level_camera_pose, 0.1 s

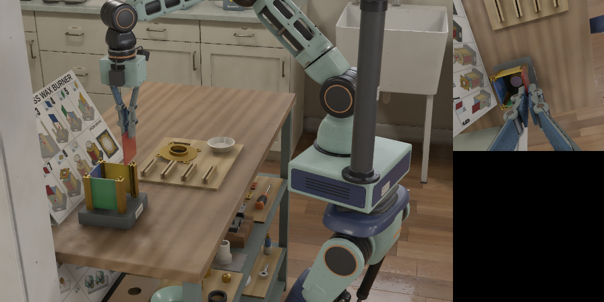R -248 648 1537, 0 100 0, 97 0 -24, 3. Base. Camera 882, -1 42 91, 100 1 0
R438662634500600500597500476003 B500500500

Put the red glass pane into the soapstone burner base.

R436664630500600500597500476000
